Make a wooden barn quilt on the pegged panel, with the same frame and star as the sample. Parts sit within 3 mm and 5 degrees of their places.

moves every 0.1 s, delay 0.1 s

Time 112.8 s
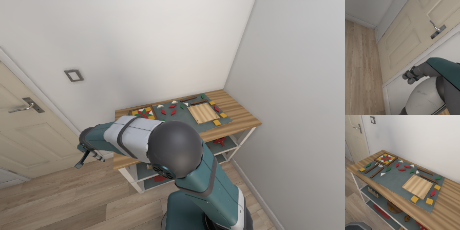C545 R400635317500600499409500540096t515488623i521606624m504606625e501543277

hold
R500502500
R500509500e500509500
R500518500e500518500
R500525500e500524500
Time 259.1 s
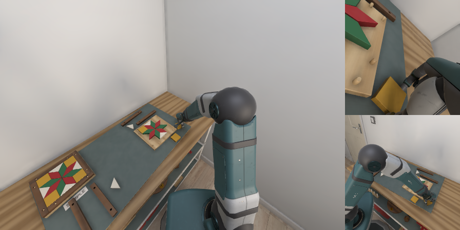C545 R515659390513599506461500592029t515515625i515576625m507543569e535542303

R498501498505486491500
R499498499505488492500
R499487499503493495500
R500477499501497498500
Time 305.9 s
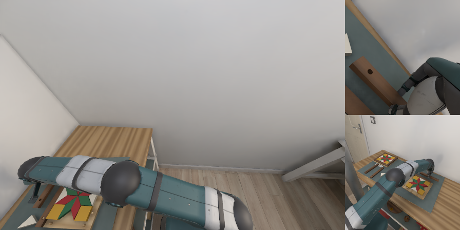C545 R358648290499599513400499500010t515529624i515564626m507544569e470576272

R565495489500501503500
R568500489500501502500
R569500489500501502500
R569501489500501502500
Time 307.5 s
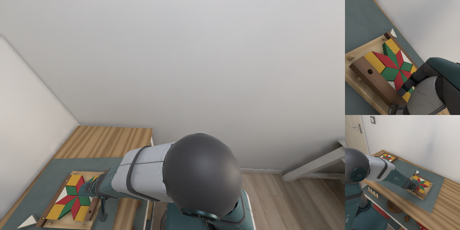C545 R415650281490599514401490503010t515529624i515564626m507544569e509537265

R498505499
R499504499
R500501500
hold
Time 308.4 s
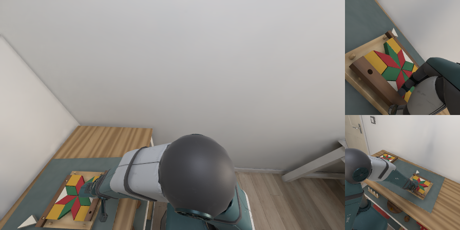C545 R415651280490599513401490504010t515529624i515564626m507544569e507537265

R499503500
R500502500
R500502500
hold
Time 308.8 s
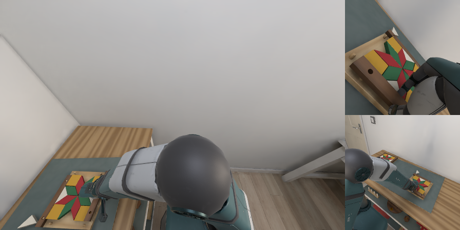C545 R414653280490599513401490504010t515529624i515564626m507544569e506538266

hold
hold
R501500500
R501500500501499500500
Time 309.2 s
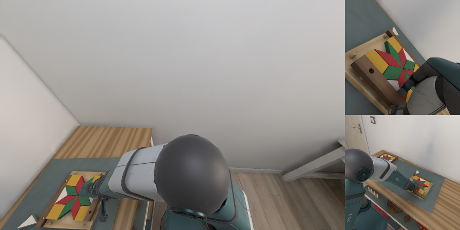C545 R415653280490599513401490504010t515529624i515564626m507544569e506538266

hold
hold
hold
Rt500502500i500498500
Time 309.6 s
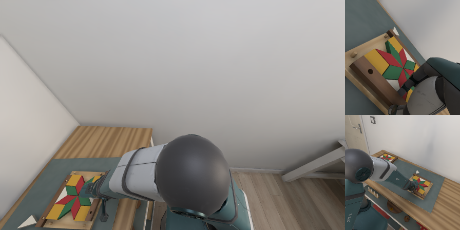C545 R415653280490599513401490503010t515529624i515564626m507544569e507538266

Rt501500500i500499500
Rt500498500i500502500
Rt500496500i500504500
Rt500490500i500512500m500500501
Rt500489500i500513500m500500502
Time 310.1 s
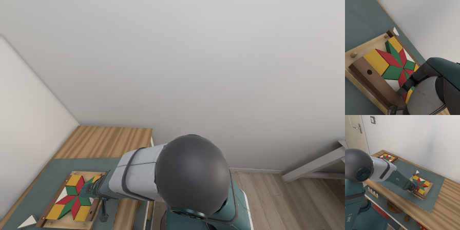C545 R415653280490599513401490503015t515526625i515566626m507544569e507538266

Rt500492500i500509500m500499503
Rm500500504
hold
hold
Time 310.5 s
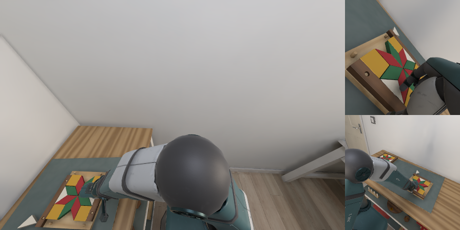C545 R415653280490599513401490503029t515517625i515577626m507544573e507538266

hold
hold
R500497500
R500494500
R500488500
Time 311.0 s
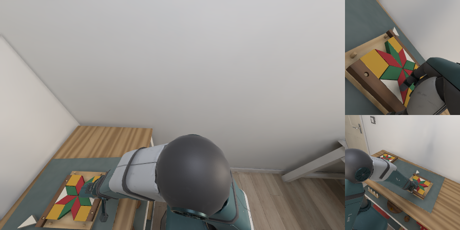C545 R415652280490599513401490503029t515516625i515577626m507544574e507538265

R501482500
R500483500
hold
R500498500
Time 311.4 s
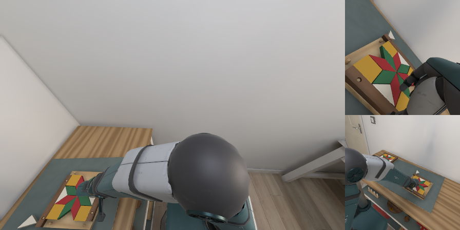C545 R414646280490599513401490503029t515516625i515577626m507544574e511536265

hold
hold
hold
hold
B495500500
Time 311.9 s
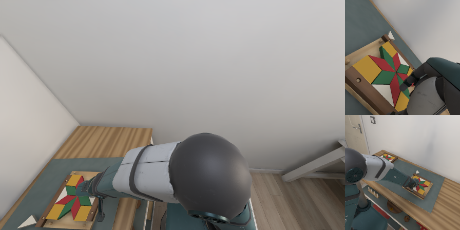C545 R415646280490599513401490503029t515516625i515577626m507544574e511536265

B486500500
B475500500
B465500500
B456500500
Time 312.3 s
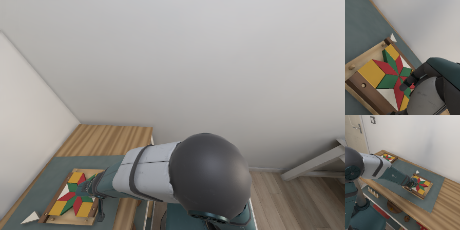C545 R415646280490599513401490503029t515516625i515577626m507544574e511536264

B448500500
B441500500
B436500500
B432500500
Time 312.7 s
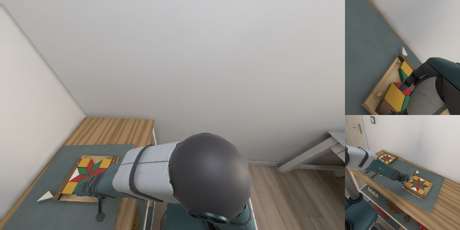C545 R415646280490599513401490503029t515516625i515577626m507544574e511536261

B429500500
B427500500
B428500500
B431500500
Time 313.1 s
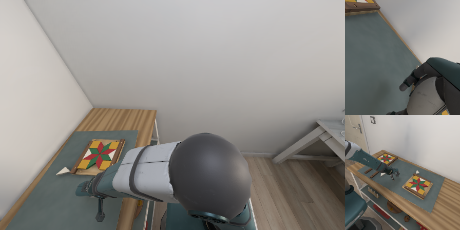C545 R415646280490599513401490503029t515516625i515577626m507544574e511536265

B435500500
B439500500
B446500501
B454500501
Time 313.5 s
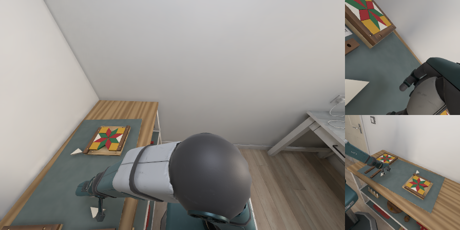C545 R415646281490599514401490503029t515516625i515577626m507544574e511536265

B463500500
B472500500
B482500500
hold
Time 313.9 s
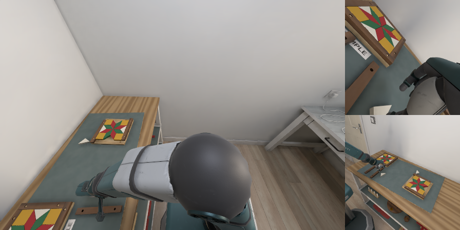C545 R415646281490599514401490503029t515516625i515577626m507544574e511536264

hold
hold
R502500506494508499500 B499500500
R505500512488516498500
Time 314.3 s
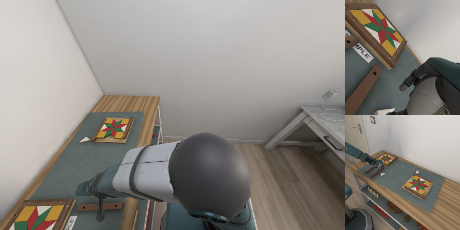C545 R415646280490599513401490504029t515516625i515577626m507544574e511536265

R507501518484523498500
R508505519483525499500
R508518517485522500500
R507529513489517500500
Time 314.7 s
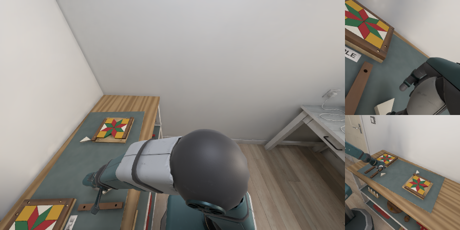C545 R418648286493599492407497537029t515516625i515577626m507544574e510536268

R504523509494510500500
hold
hold
hold
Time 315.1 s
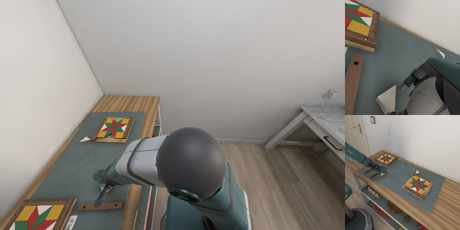C545 R419655289492599485412500548029t515516625i515577626m507544574e507538269

hold
hold
R500505499
R500509499
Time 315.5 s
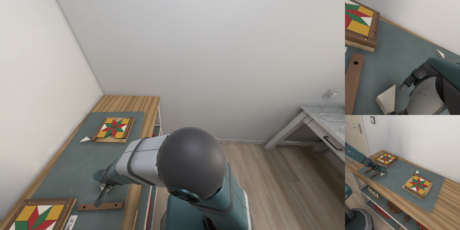C545 R419655289492599486412500548029t515516625i515577626m507544574e506538270

R500510500
R500508500501499500500
R499504499504494498500
R497501498507489497500
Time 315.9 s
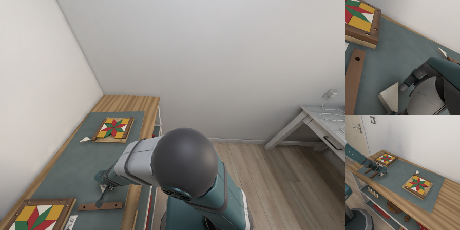C545 R419659289492599486412500547029t515516625i515577626m507544574e504540270

R496500498509486496500
R496500498510484496500
R496500498511484497500
R496500497511484497500
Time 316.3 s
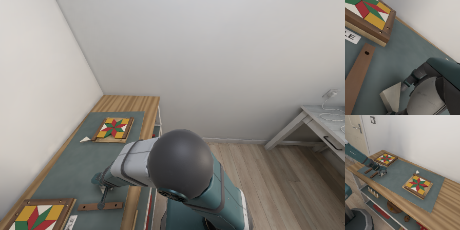C545 R418659289499600497405500530029t515516625i515577626m507544574e503540270

R496499497511484498500
R497499497511484499500
R498500496511485500500
R498500496511485500500
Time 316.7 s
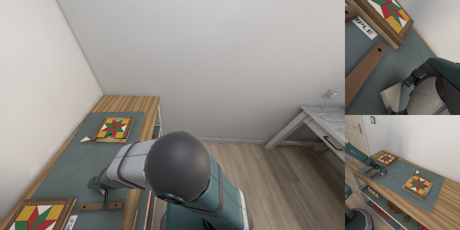C545 R416659288501599513400500507029t515516625i515577626m507544574e502541269

R498500496511485500500
R498501496512485501500
R499501496512485502500
R499501496512485503500
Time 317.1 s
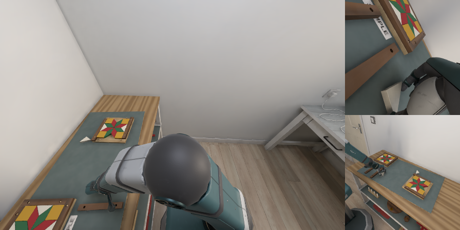C545 R415659287494595531402500482029t515516625i515577626m507544574e502541268

R499500496512487503500
R500499497510489503500
R500493498506493502500
R500484499502498501500
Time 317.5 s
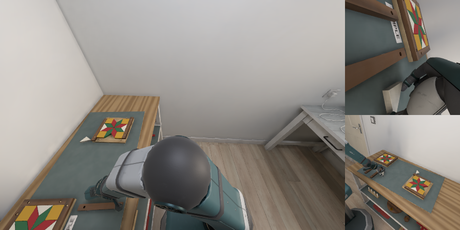C545 R414659287485589542406500466029t515516625i515577626m507544574e502541267

R500473500494506498500
R499467501487513496500
R499474501482520496500
R499486501479525497500
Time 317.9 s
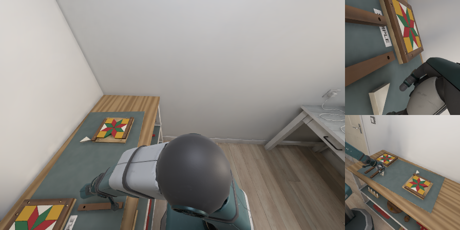C545 R414648286491593535403499476029t515516625i515577626m507544574e509537266

R500495502478528498500
R501498502478529500500
R501499501479529503500
R502500501480529505500
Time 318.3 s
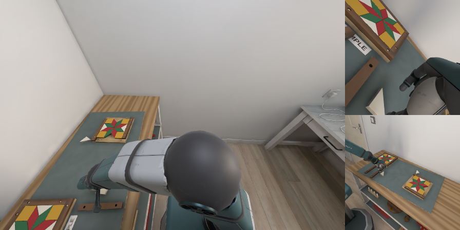C545 R415646285501600505401500516029t515516625i515577626m507544574e510537267

R503501501480529507500
R504501501480528509500
R505504500481527512500
R505508500481526514500
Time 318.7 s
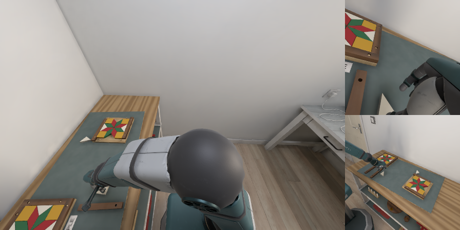C545 R415646285486597479416500554029t515516625i515577626m507544574e511536267

R505520500484522515500
R504529500487517513500
R503523501492510508500
hold
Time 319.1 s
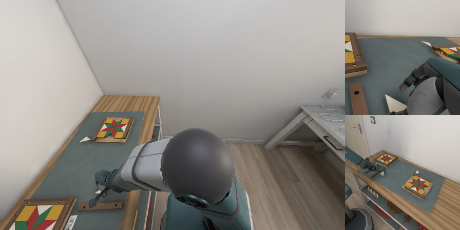C545 R416654284461586466435500576029t515516625i515577626m507544574e506539269

hold
hold
hold
R500505500
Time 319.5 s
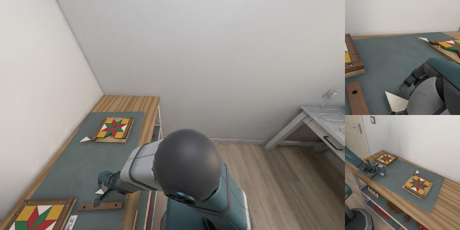C545 R416655284459585466436500577029t515516625i515577626m507544574e505539269

R501509500
R500510500
R500507500
hold
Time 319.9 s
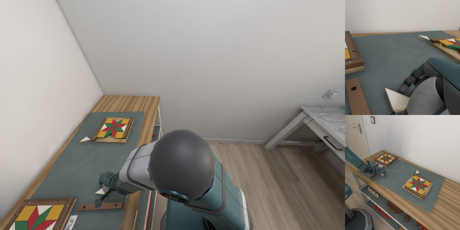C545 R416658284460585466436500577029t515516625i515577626m507544574e503540270

hold
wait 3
Rt500507500i500493500
R500500500
Ri500492500
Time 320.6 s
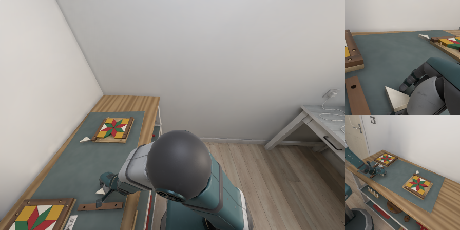C545 R416659284460585466436500577025t515519625i515574626m507544574e502541270

Rt500505500i500492500
Rt500505500i500492500
Rt500503499i500495498
Ri501496498m499500498
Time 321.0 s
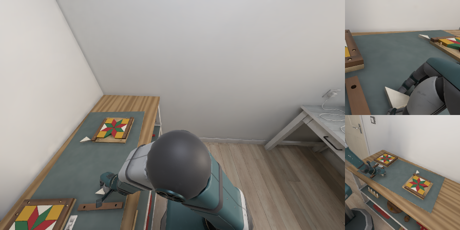C545 R416659284460585466436500577019t515523625i515569627m507544574e502541270

hold
Rm500499497
hold
hold
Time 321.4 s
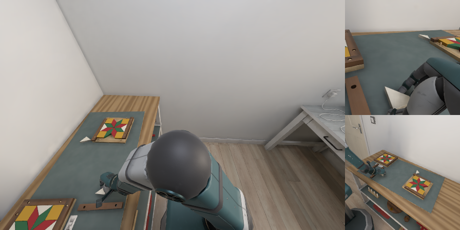C545 R416659284460585466436500577019t515522624i515568625m507543571e502541270

hold
R500489500
R499478502500501500500
R493471513499503500500
R485471527498506499500
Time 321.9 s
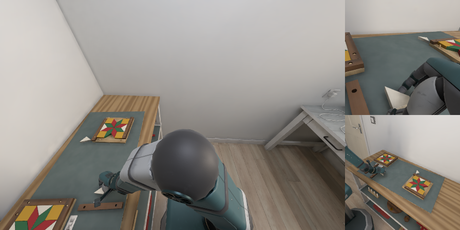C545 R416653285459585466436500577019t515522624i515568625m507543571e507538269

R476480543496510499500
R473491555496512499500
R473498563496513498500
R476500566496513498500
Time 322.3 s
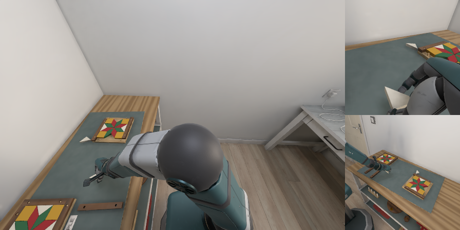C545 R407646300456584468446505584019t515522624i515568625m507543571e505539273

R480500568496514499500
R483500569496513499500
R487500570496513499500
R490501570496513499500
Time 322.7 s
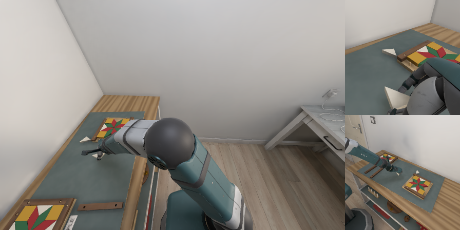C545 R398646326453583470463512592019t515522624i515568625m507543571e498547283

R493501571497512499500
R496501572497512499500t502503500i500498500
R499500572497512499500
R502500571497512499500
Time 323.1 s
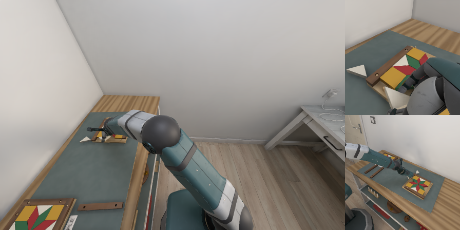C545 R393646358450583474482519596019t515522624i515569626m507543571e491561299

R505500571497512499500
R508501570497511499500
R509504564497510499500t499503499i500497499
R509506554498509500500
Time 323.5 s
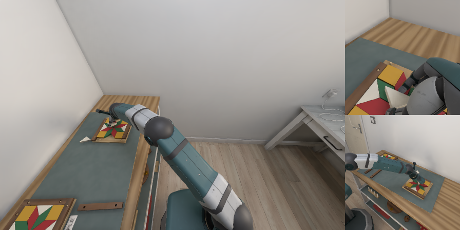C545 R394646383448582477495524597019t516522625i515569626m507543571e489574309

R506507533499505500500
R503506513
R501503503
R501501501
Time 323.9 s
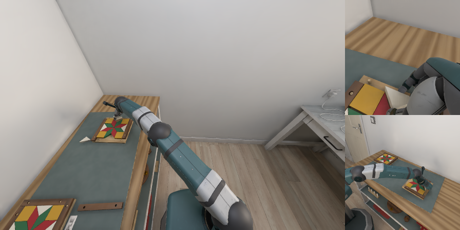C545 R396649398447582479503526596019t515523624i515569625m507543571e488590317

hold
hold
hold
R500507500501499499500
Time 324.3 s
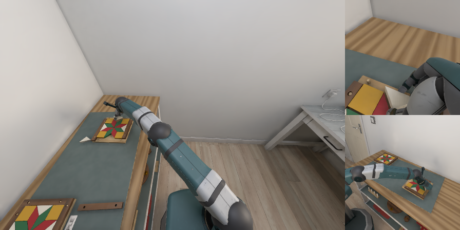C545 R397650398447582480503526597019t515523624i515569625m507543571e488590317

R500513500501498498500
R500512499501498499500
R500506499
R500502498
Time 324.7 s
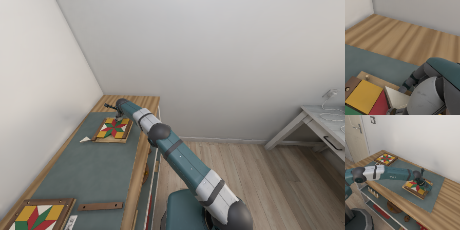C545 R397654398448583479501525597019t515523624i515569625m507543571e488591317

R500502498
hold
hold
hold
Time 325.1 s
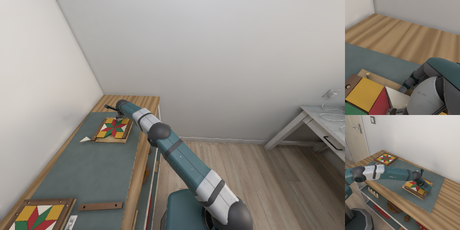C545 R397654397448583479501525597019t515523624i515569625m507543571e488591317

hold
Rt500501500i500498500
R500499500t501500500i500499500
Rt500498500i500502500
Rt500496500i500504500
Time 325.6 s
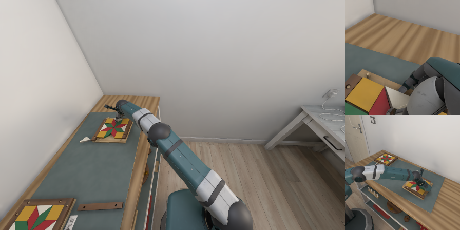C545 R396654397448583479501525597019t515522624i515569626m507543571e488591317

hold
Rt500498500i500504500m500500501
Rm500500502
Rm500500503
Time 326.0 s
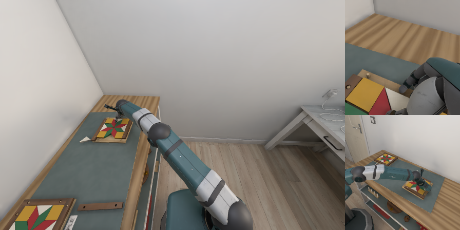C545 R396654397448583479501525597024t515519624i515573626m507543571e488591317

R500495500
R500486500
R507480508504498500500
R519481522510494499500m500501501
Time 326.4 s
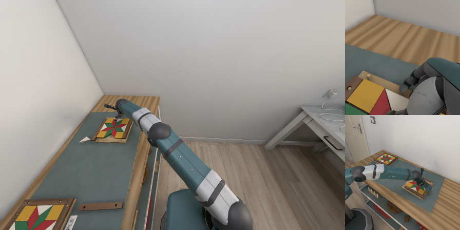C545 R396652397448583479501525597025t515519624i515575625m507543573e488590317

R529490533515491498500
R533504536517490496500
R526509528514492496500
R514507515508496498500
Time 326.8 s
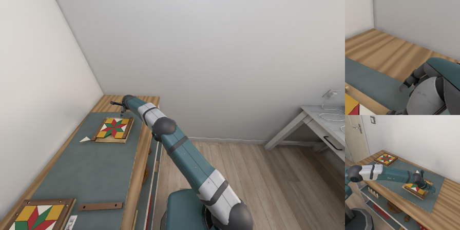C545 R408649411454588491489504599026t515519624i515575625m507544574e494585321

hold
hold
hold
hold
hold
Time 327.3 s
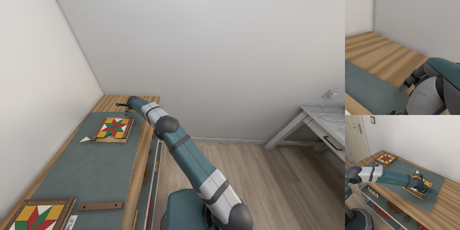C545 R410650413454589494487500599026t515518624i515575625m507544574e495584321

R485493497505494499500t500512500i500488500
R469488494511488498500
R457490491516484497500t500511500i501488500
R453496490518483498500t500503500
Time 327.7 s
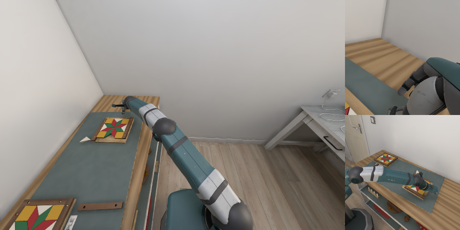C545 R400647411457590500473488596010t515529624i515564626m507544574e491589320

R455504489518484498500t499503500i500497500
R462510489515487498500t500499500
R478511493509492500500t500501499i500497499m500500498
R492509497t500502500i500500499m499500500
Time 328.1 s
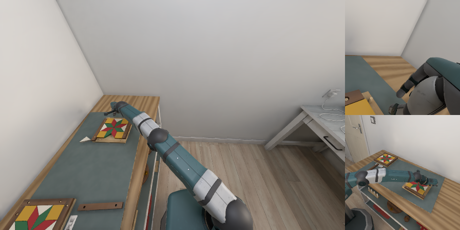C545 R385650408459590510456470585007t515530624i515560626m507544574e485603318

R498504499501500501500i500501500
hold
R500500500500500500500
hold
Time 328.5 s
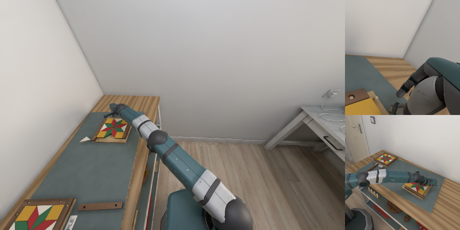C545 R384651408458590511456469584005t515532624i516561625m506544574e485603318

hold
hold
R500501501
R500503501
R500508501
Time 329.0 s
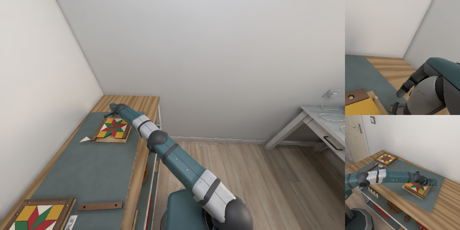C545 R384651408458590511456469584005t515533624i516561625m506544574e485604318

R500512500
R500510498
R500504496
R500499496
